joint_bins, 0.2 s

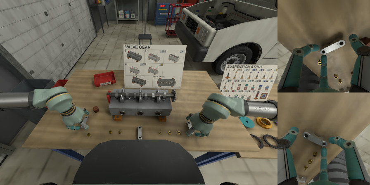R joints 79 66 -101 138 -138 95 47, 317 -282 874, 0 0 -100, -100 1 0, 68, tips 0 -79 146, 20 12 147, -20 12 146. L joints 98 64 -123 130 -128 81 44, 352 308 874, 0 1 -100, 100 -2 0, 67, tips 0 79 146, 20 -12 147, -20 -11 147. Torso joints 387. Base. Head 0 48. Camera 104 0 1420, 67 0 -74, 0 -100 0

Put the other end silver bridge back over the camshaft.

128 128 128 127 128 128 128 121 128 128 128 128 128 128 128 128 128 127 128 128 128 128 128 128 120 128 128 128 128 128 128 128 128 128 128 128 128 128 128 128
